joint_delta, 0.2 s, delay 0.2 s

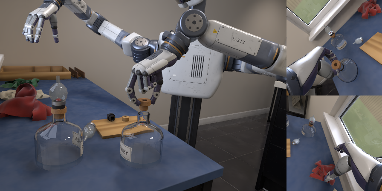R joints 52 122 -31 108 117 -70 0, 354 -521 1107, 0 0 -100, 100 0 0, 96, tips 15 -12 123, 21 106 124, 4 106 125, -13 107 122, -28 104 102. L joints 89 17 -74 96 78 -72 23, 520 -88 975, -2 0 -100, -55 83 1, 30, tips 16 -24 124, 24 -69 125, 6 -68 125, -10 -43 56, -22 -42 51. Torso joints 582. Base. Camera 1057 40 1126, -94 -23 -25, -26 96 7

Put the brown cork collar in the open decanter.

L487504497504495508500485t502487497i499508498m500504499r500500500l500500500 B500500500
